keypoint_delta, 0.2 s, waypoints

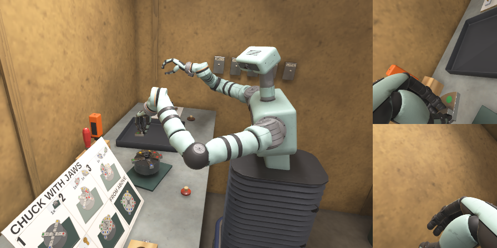R -99 293 1338, -83 56 6, -52 -80 29, 20, tips 13 23 104, 18 56 105, 3 56 105. L -161 485 982, 0 100 0, 82 0 -58, 2, tips 12 -30 105, 18 -43 105, 3 -46 105. Base. Camera 678, 2 41 91, 100 -6 0

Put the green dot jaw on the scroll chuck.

R500500500503503499498496501t500500500m500501500 L500499489496499504502499496t502487496i499509496m500503498 B500500500
